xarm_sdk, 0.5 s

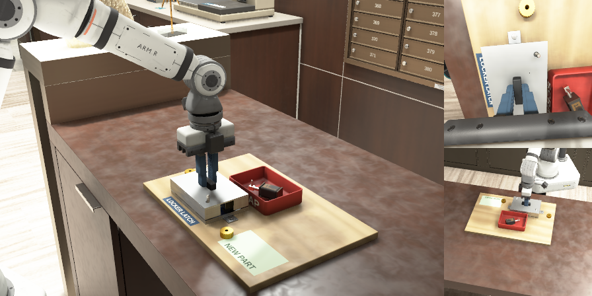R 481 -255 70, 0 0 -100, 92 -40 0, 13. Camera -272 -832 560, 74 53 -40, 57 -82 -2
arm.set_servo_cartesian([480.7, -254.5, 69.6, -179.8, 0.1, 66.7])
arm.set_gripper_position(103)

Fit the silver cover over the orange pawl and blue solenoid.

arm.set_servo_cartesian([480.7, -254.6, 67.4, -179.9, 0.1, 66.7])
arm.set_gripper_position(187)
